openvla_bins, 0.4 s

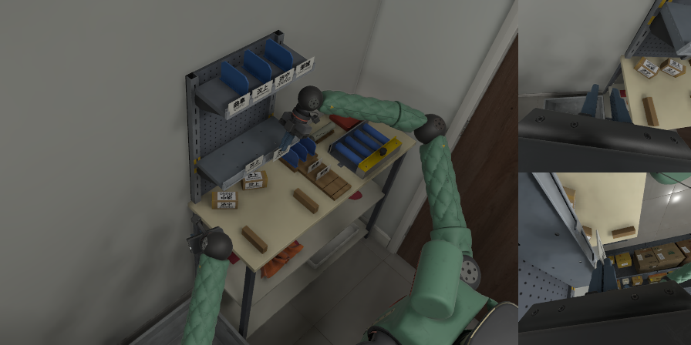R 88 -93 1832, -43 80 42, 68 60 -42, 1. L -202 208 1651, -39 -4 92, 88 -32 36, 22. Base. Camera 1656, 8 -64 -76

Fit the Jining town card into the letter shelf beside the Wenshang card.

112 119 134 128 128 128 0 128 128 128 128 128 128 52 128 128 128
